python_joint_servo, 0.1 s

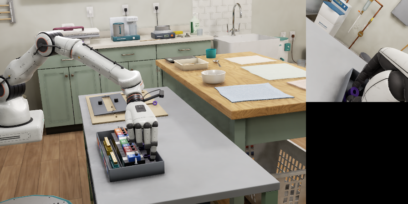R joints 41 48 68 -69 49 71, 593 -631 49, 0 -21 -98, 2 -98 21, 7, tips 23 46 176, 23 86 179, 10 64 89, -14 61 79, -31 60 72. Torso joints 405. Base. Camera 339 -1883 605, 20 94 -27, 97 -23 -5
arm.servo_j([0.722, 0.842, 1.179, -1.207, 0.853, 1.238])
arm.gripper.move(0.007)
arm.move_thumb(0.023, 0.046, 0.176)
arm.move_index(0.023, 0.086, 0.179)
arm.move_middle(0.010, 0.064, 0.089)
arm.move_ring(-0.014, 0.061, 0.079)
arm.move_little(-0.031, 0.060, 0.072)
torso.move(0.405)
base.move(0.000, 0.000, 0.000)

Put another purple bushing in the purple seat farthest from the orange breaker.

arm.servo_j([0.731, 0.829, 1.226, -1.229, 0.789, 1.320])
arm.gripper.move(0.000)
arm.move_thumb(0.024, 0.061, 0.172)
arm.move_index(0.025, 0.070, 0.174)
arm.move_little(-0.031, 0.059, 0.073)
